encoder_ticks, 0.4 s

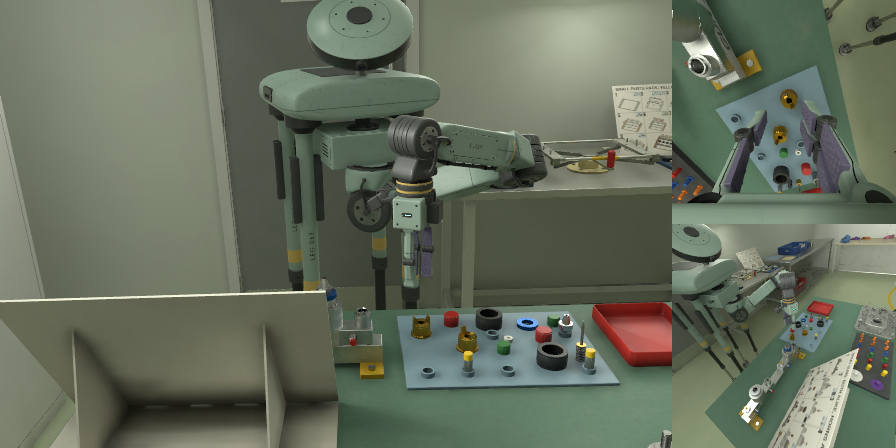R joints -53 109 65 112 62 105 63, 616 -59 987, 0 0 -100, -75 66 0, 44. Torso joints 578. Base. Camera 1548 -450 1425, -92 24 -32, 27 96 -5
1451,3285,2784,3327,2759,3239,2769,44,578,0,0,2048

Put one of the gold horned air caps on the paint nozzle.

1416,3251,2827,3384,2798,3194,2707,44,578,0,0,2048
